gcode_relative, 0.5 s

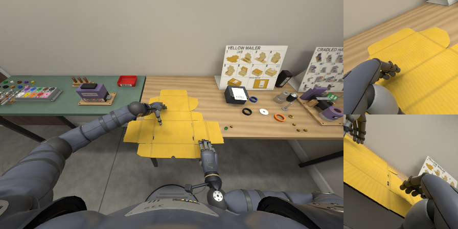R 344 -153 856, 64 -1 -77, 77 -1 64, 87, tips 15 -4 125, 21 98 125, 4 98 125, -12 100 122, -28 98 106. L 558 55 890, -2 -37 -93, -98 19 -6, 96, tips 15 12 123, 21 -106 124, 4 -106 126, -13 -107 122, -28 -104 102. Base. Head 0 52. Camera 125 0 1453, 61 0 -79, 0 -100 0

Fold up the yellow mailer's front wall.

T1 G91 G1 X16.3 Y71.6 Z40.6 A0.2 B-0.7 C0.8 S88.2
T2 G91 G1 X0.6 Y-1.2 Z-22.1 A-0.4 B-0.1 C-0.3 S96.0
